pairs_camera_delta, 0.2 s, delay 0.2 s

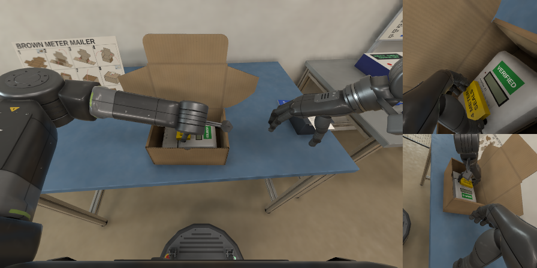R 241 1 415, 0 62 78, -86 -40 31, 88, tips 15 -5 124, 21 98 125, 4 98 125, -13 99 122, -28 99 105. L -63 -15 574, -29 54 79, -1 83 -56, 72, tips 15 -7 124, 21 -97 126, 4 -92 125, -12 -90 121, -28 -92 108. Base. Head 0 50. Camera 1397, 0 -62 -78

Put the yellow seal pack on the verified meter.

R: position x=+0 y=+0 z=+0 grip=-1 thumb thumb_x=+0 thumb_y=+0 thumb_z=+0 index index_x=+0 index_y=+0 index_z=+0 middle middle_x=+0 middle_y=+0 middle_z=+0 ring ring_x=+0 ring_y=+0 ring_z=+0 | L: position x=+0 y=+0 z=+0 rotation rx=-0.3 ry=+0.0 rz=-0.1 grip=+1 thumb thumb_x=+0 thumb_y=+1 thumb_z=+0 index index_x=+0 index_y=-1 index_z=+0 middle middle_x=+0 middle_y=-1 middle_z=+0 ring ring_x=+0 ring_y=-1 ring_z=+0 little little_x=+0 little_y=+0 little_z=+0 | base forward=+0 left=+0 turn_left=+0.0
